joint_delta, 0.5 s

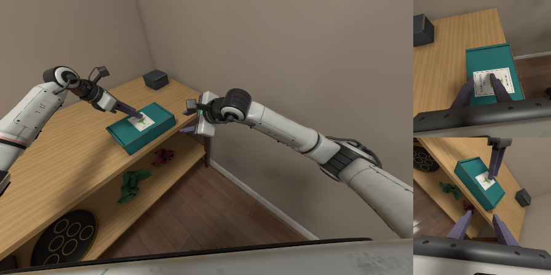R joints 55 24 -60 107 -136 65 -18, 542 50 137, 51 55 -66, 85 -20 50, 60. L joints 59 40 -42 69 -107 75 -32, 659 283 97, 40 -37 -84, -70 -71 -3, 46. Torso joints 393. Base. Head -4 50. Camera 147 -5 508, 64 -5 -77, -7 -100 0

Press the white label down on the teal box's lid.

R415625652682523678851500 L498501500501500498500500 T501 B500500500
